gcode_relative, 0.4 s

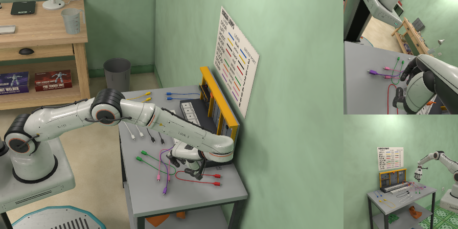R 603 -223 876, 11 17 -98, -47 88 10, 11, tips 24 44 154, 25 90 157, 9 62 105, -14 57 93, -30 56 85. Base. Camera 66 -1074 2033, 37 66 -65, 89 -45 4

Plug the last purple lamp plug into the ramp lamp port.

G91 G1 X-28.4 Y-2.9 Z-14.9 A-9.6 B11.7 C4.8 S10.5
